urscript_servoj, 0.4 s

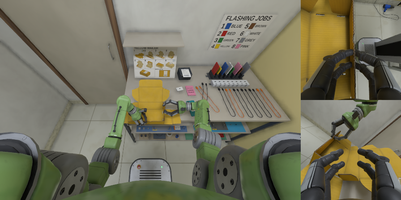R joints 21 -1 49 24 117 -128 -18, 493 -109 117, 6 97 -24, 75 12 65, 34, tips 19 -25 146, 18 24 147, -18 24 147, -18 -24 146. L joints -6 -20 52 64 70 -124 52, 419 48 49, -12 -44 -89, -99 5 11, 0, tips 18 12 144, 18 0 143, -18 -1 143, -18 11 142. Torso joints 811. Base. Head 0 56. Camera 104 -1 806, 56 0 -83, 0 -100 0
servoj([0.3707, -0.0196, 0.8638, 0.4209, 2.0394, -2.2358, -0.3210]) # right
rq_move(187) # right
set_thumb([0.019, -0.025, 0.146]) # right
set_index([0.018, 0.024, 0.147]) # right
set_middle([-0.018, 0.024, 0.147]) # right
set_ring([-0.018, -0.024, 0.146]) # right
servoj([-0.1046, -0.3525, 0.9127, 1.1204, 1.2277, -2.1637, 0.8997]) # left
rq_move(255) # left
set_thumb([0.018, 0.012, 0.144]) # left
set_index([0.018, 0.000, 0.143]) # left
set_middle([-0.018, -0.001, 0.143]) # left
set_ring([-0.018, 0.011, 0.142]) # left
set_torso([0.811])
set_base([0.000, 0.000, 0.0000])
set_head([0.0004, 0.9778])

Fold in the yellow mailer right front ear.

servoj([0.3637, 0.0157, 0.8543, 0.2775, 2.1136, -2.1490, -0.0170]) # right
rq_move(186) # right
set_index([0.018, 0.025, 0.146]) # right
set_middle([-0.018, 0.025, 0.146]) # right
set_ring([-0.018, -0.025, 0.146]) # right
servoj([-0.1050, -0.3501, 0.9115, 1.1173, 1.2279, -2.1637, 0.9006]) # left
set_thumb([0.018, -0.017, 0.126]) # left
set_index([0.018, 0.031, 0.121]) # left
set_middle([-0.018, 0.031, 0.120]) # left
set_ring([-0.018, -0.024, 0.116]) # left
set_base([0.000, 0.000, 0.0002])
